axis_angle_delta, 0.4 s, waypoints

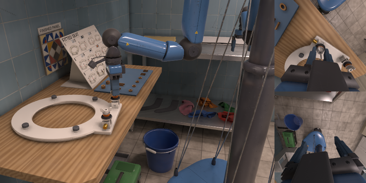R 270 -442 112, 0 0 -100, -57 -82 0, 94. L 227 505 94, 0 0 -100, -96 29 0, 28. Base. Camera -577 928 509, 75 -50 -42, -56 -83 -2

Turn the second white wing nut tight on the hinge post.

right position: 0.0 0.0 0.0
left position: 0.0 -0.1 0.0; rotation: 0.02 0.02 1.00 0.2; gripper: 5.2
base: 0.0 0.0 0.0
